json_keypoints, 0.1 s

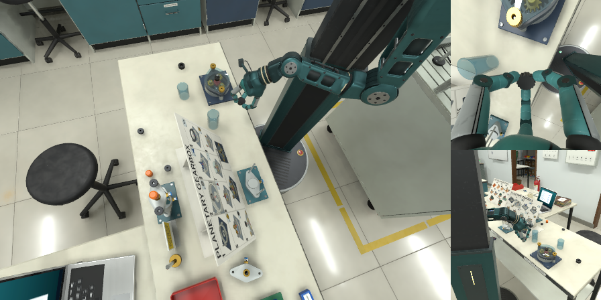R 96 -301 99, 3 -26 -97, -34 91 -25, 27, tips 0 -22 151, 19 11 151, -18 10 151. Base. Camera 595 -276 787, -37 -4 -93, -26 96 6
{"arm": {"points": [92.8, -270.1, 214.4, 103.8, -322.4, 104.5, 88.0, -280.3, 92.7], "thumb": [0.0, -21.5, 150.8], "index": [19.3, 11.1, 151.1], "middle": [-18.1, 10.4, 151.1]}, "base": [0.0, 0.0, 0.000]}

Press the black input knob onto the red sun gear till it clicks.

{"arm": {"points": [55.2, -309.8, 228.2, 57.1, -352.5, 114.9, 49.8, -322.1, 107.9], "thumb": [0.0, 7.6, 133.4], "index": [-17.3, -9.7, 122.4], "middle": [18.0, -10.0, 122.5]}, "base": [0.1, 0.0, 0.000]}
